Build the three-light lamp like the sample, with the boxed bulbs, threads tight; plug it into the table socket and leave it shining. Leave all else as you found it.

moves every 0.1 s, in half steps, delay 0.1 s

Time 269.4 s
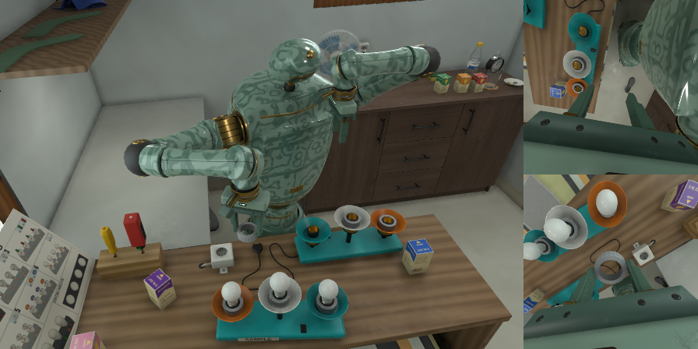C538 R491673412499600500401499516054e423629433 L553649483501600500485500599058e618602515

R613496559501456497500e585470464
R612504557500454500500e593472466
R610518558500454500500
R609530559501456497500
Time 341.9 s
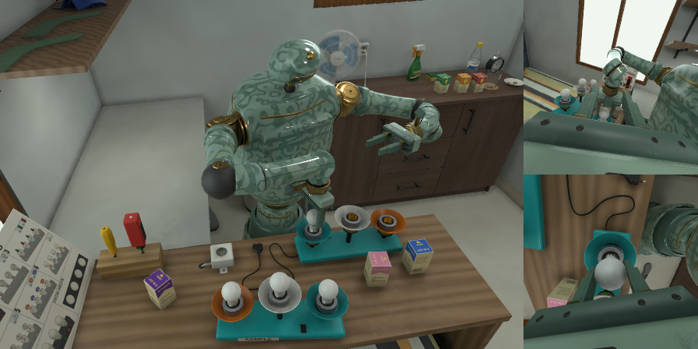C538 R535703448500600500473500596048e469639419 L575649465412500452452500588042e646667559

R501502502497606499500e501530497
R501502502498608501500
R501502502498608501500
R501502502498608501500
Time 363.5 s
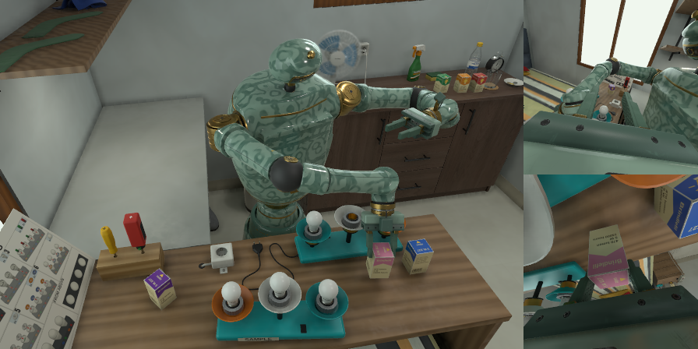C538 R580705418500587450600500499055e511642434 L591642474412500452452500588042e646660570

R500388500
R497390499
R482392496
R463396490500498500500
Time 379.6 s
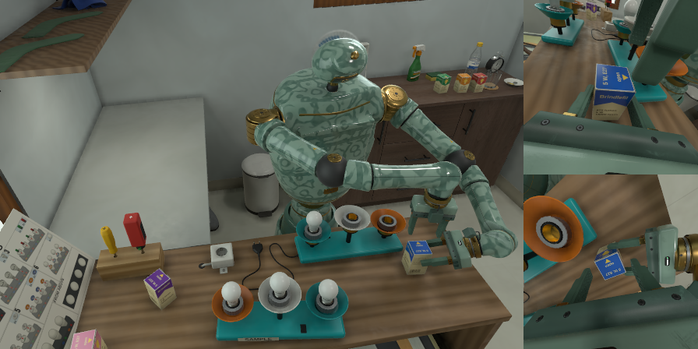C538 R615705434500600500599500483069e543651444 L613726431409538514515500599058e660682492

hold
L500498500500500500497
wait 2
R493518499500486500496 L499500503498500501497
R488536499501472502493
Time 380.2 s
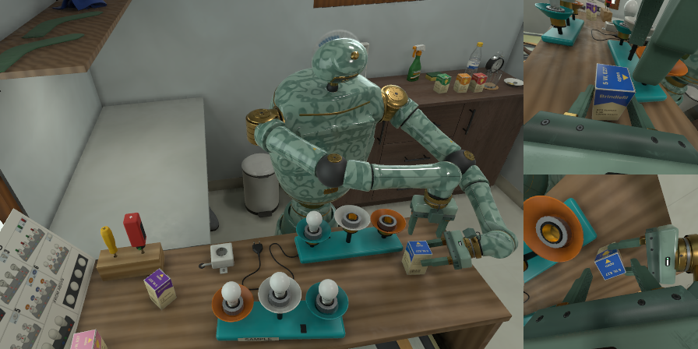C538 R615706434500600500599500485069e543651443 L613726431409538514515500599057e660682492

R488540499501474502500
R493534499500482500500
R496528500
R498520501
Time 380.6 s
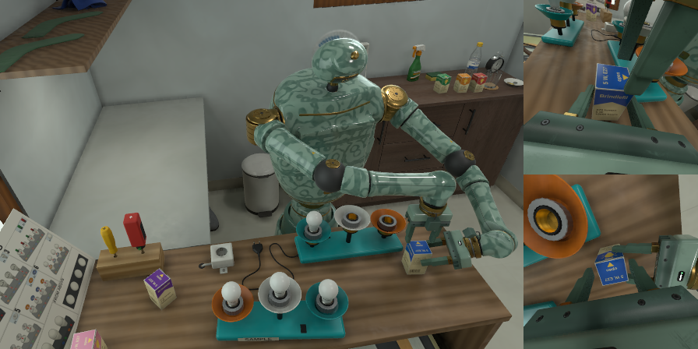C538 R613714433500600500600500501062e542656442 L613726431408538514515500599057e660683492

R500510500500500500500
hold
hold
R499498503500500500489
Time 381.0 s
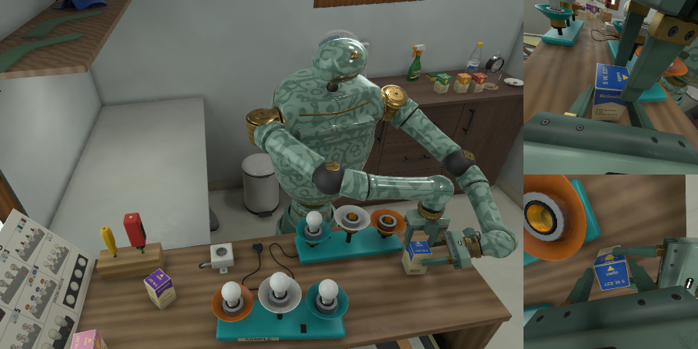C538 R613716433500600500600500502062e542656442 L613726431408538514515500599057e660683492

hold
hold
R500500500
hold
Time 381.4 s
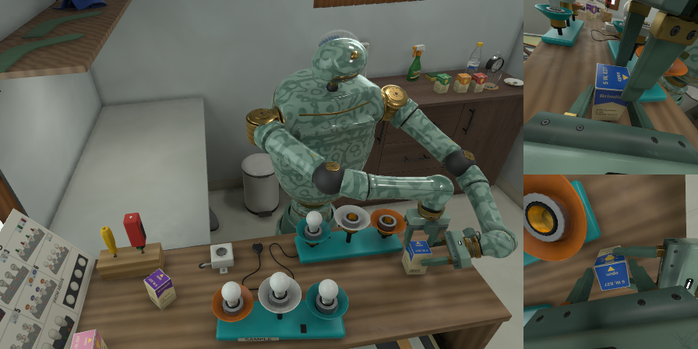C538 R613716433500600500600500502061e542656442 L613726431408538514515500599057e660683492

hold
hold
R500500500500500500496
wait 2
R499488498
R499476494
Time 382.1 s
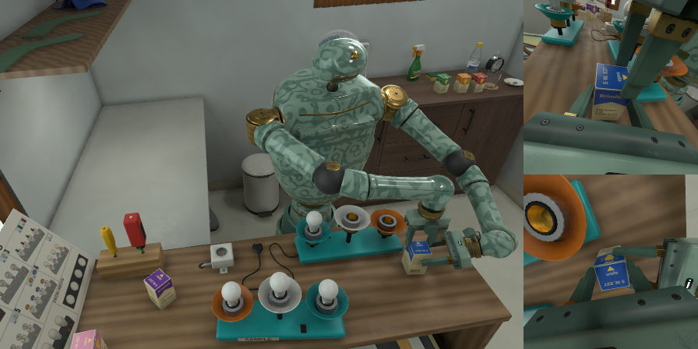C538 R613716433499600500600501501055e542656443 L613726431408537514515500599057e660682492

R500466491
R499464489
R498472483
R500478478
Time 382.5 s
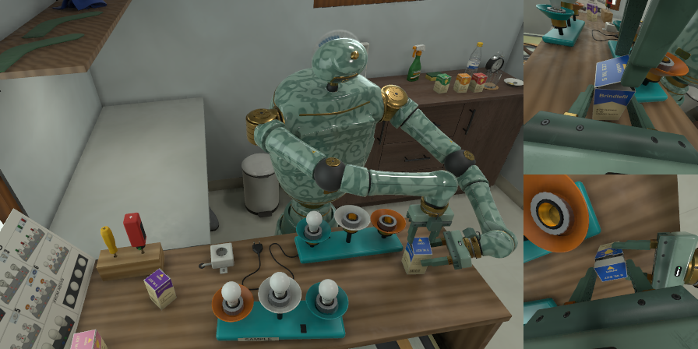C538 R613709431500600501600500502054e542652443 L613726431408538514515500599057e660683492

R498482474
R499486471 L499498503
R500490469 L499498503500500500500
R500494469
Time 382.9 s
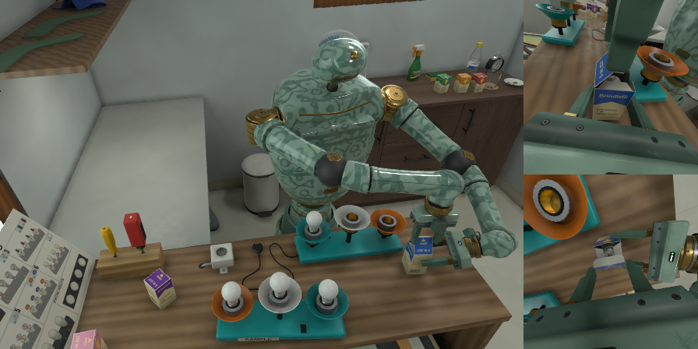C538 R613706425500600501600500502054e544650444 L613726431408538513515500599057e660683492

R498500470
R499504471
R500506482 L498498501500502500497
hold
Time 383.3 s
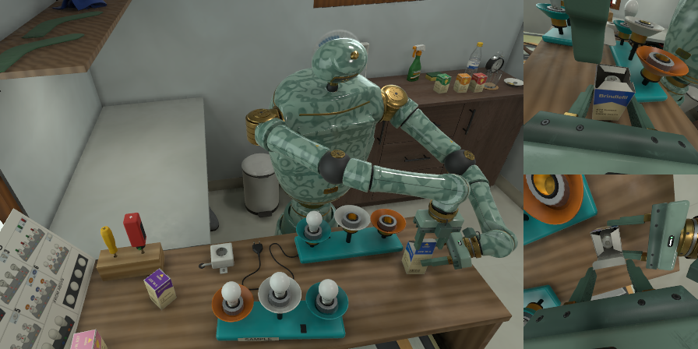C538 R613705420500600501600500502051e546649446 L613726431409538514515500599057e660683492

L500498500500500500497
L499498503500500500497
L499498503
hold
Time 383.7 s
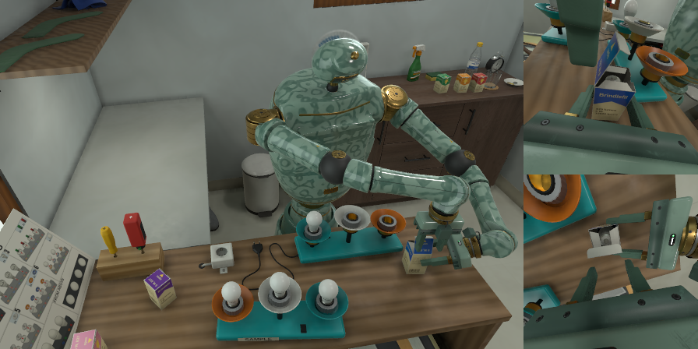C538 R613706420500600500600500502051e546650446 L613726431409538514515500599056e660683492

R500498500500500500513 L498498501500500500497
hold
R499500503
R499500503
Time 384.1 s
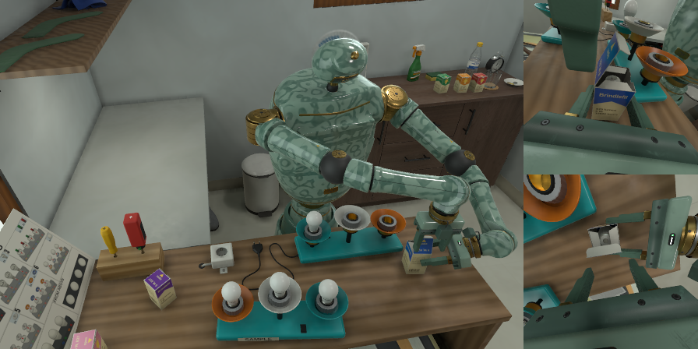C538 R614706420499600500600500502064e546650446 L613726431409538514515500599056e660682492

R499498503
R494474514502508499500
R490448530501518497492
R491454536504538494500
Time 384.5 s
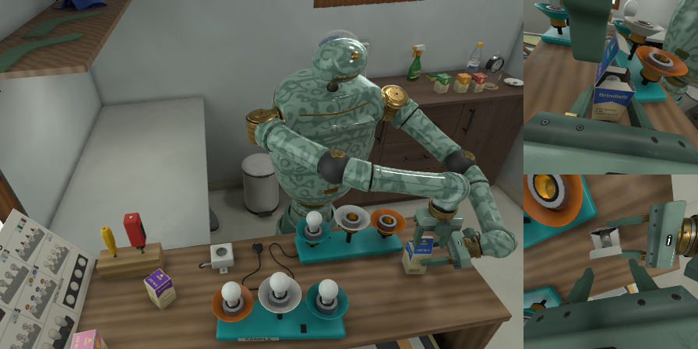C538 R613701423500600501600500495064e543647443 L613726431409538514515500599056e660683492

R496480536509562491486
R499496534511574490500 L500500500
R501500533511578490493
R502500535511578490500
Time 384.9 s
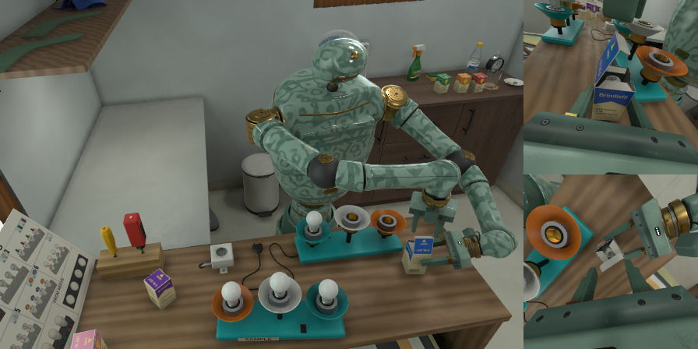C538 R612698430509599505584495446043e536649438 L613726431409538514515500599056e660683492

R502500535510578488493
R501500533510578488500e478542489
R501500533511576490494
R500502531511576490500
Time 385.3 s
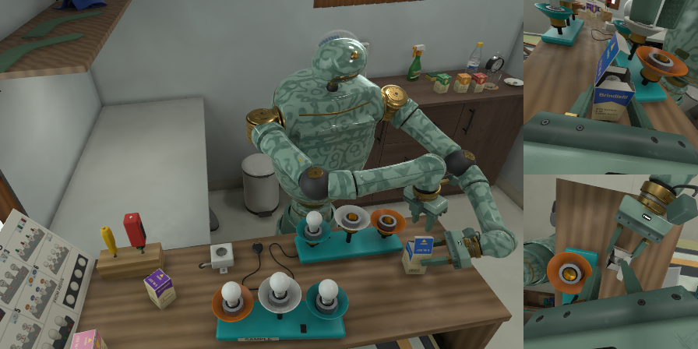C538 R613698437520598504540496408030e531658436 L613726431409538514515500599056e660682492

R500504527511576490500
R501524520507554492500
R500550513503526496500
R499562503502510499500
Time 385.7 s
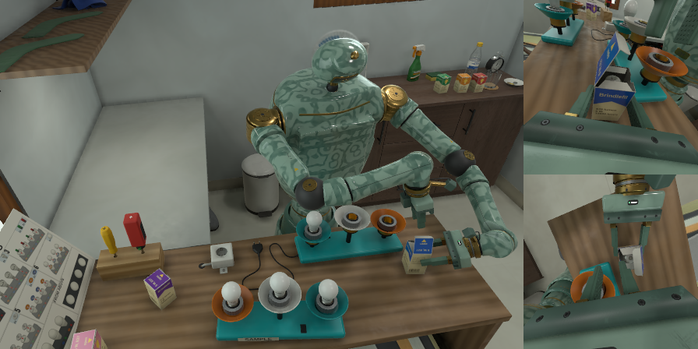C538 R613704441526597499501499400030e528666436 L613726431409538514515500599056e660682492

R499562494
R499534480
R499500467
R499482458
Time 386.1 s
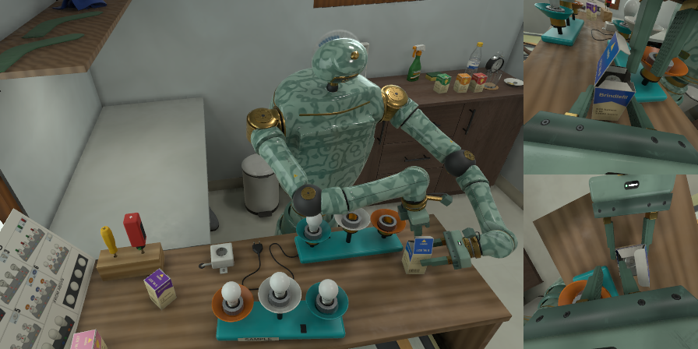C538 R613711437526597500499500400030e527671436 L613726431409538514515500599056e660682492

R499480458
R500498473
R499522489
R499522498
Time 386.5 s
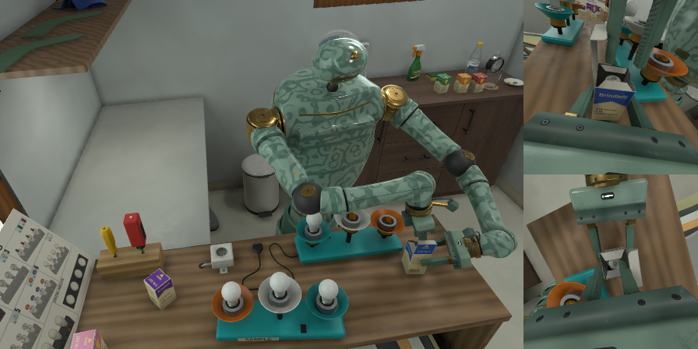C538 R613712431526597500499500400030e527670436 L613726431409538514515500599056e660682492

R498508501
hold
hold
R501500502
R502500499
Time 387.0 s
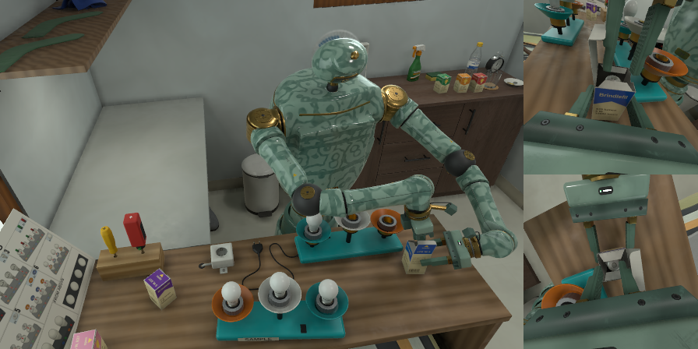C538 R613713431526597500499500400030e527670436 L613726431409538514515500599056e660682492

R504502494
R504504491
R502506495
R500506500
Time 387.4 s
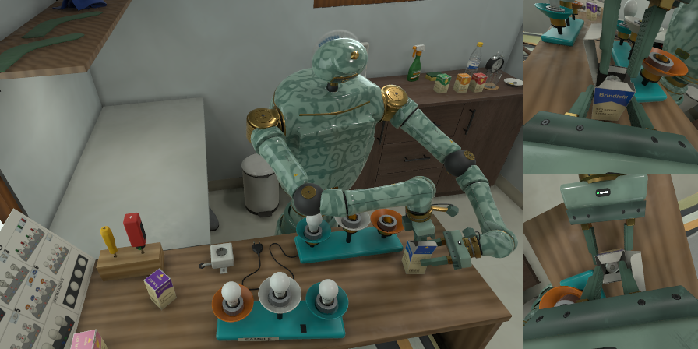C538 R614714430526597500499500400030e528671437 L613726431409538514515500599056e660682492

R500508500
R500510500
R496508500
R492504502500500504500
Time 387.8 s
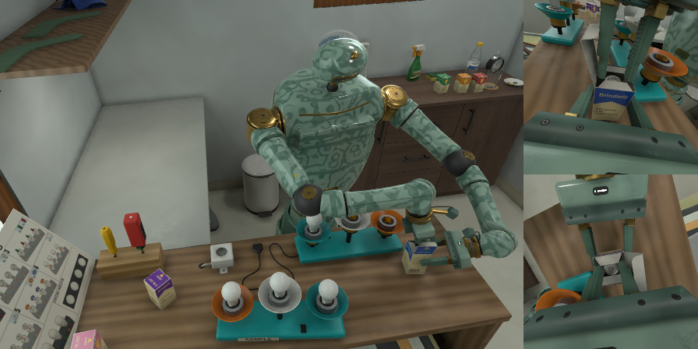C538 R614716429526597500499500400029e528672437 L613726431409538514515500599056e660682492

R492504502501500515500
R494506501500500527497 L501498502500500500497
R497510499500500531500
R496514502500500531500
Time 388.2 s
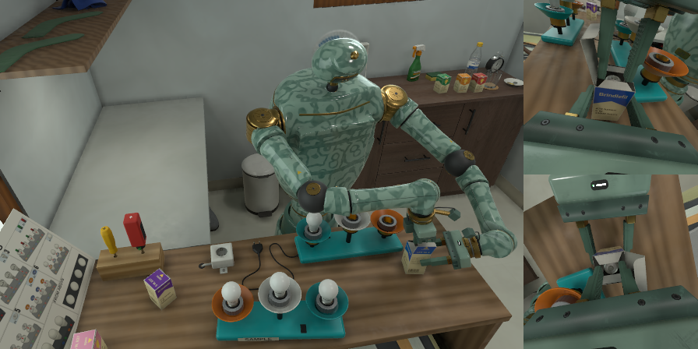C538 R613716429513599500499500400027e536665440 L613726431409538514515500599055e660683492

R500500500500500500500 L500500500
R500500500
hold
R501500502500500500503 L499500503500500500497
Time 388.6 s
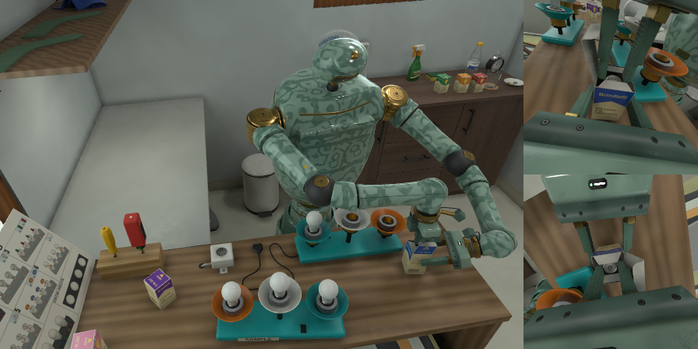C538 R613716429511599499499500400026e535665440 L613726431409538514515499599055e660683492

hold
hold
L498500501
hold
